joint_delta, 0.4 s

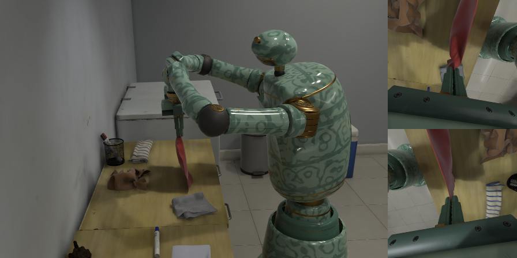R joints 121 29 -85 99 150 -125 26, 507 -110 985, -3 -1 -100, 100 -1 -3, 2. L joints 113 26 -76 97 152 -136 34, 510 97 982, -3 0 -100, -100 0 3, 2. Torso joints 185. Base. Camera 497 1508 1482, -3 -94 -33, -100 4 -3

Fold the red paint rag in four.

R554525490582564519551501 L556525479581566533549499 B500500500
